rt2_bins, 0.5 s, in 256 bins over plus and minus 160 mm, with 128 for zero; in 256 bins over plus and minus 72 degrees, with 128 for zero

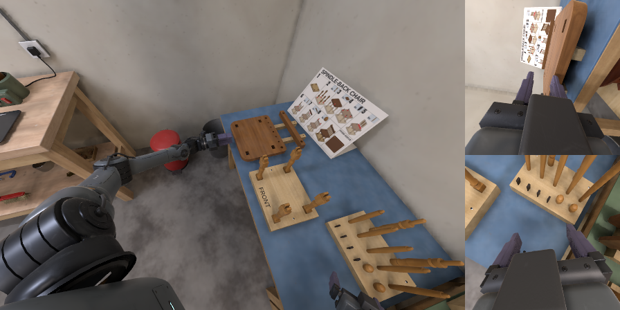R 410 -247 147, 60 -3 -80, 19 -97 18, 94. L 578 456 79, 87 -49 0, 1 0 -100, 36. Base. Head 46 57. Camera 208 51 758, 38 39 -84, 72 -69 0

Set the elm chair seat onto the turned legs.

0 128 128 128 128 128 128 0 164 109 102 128 128 129 157 128 128 128 128 128
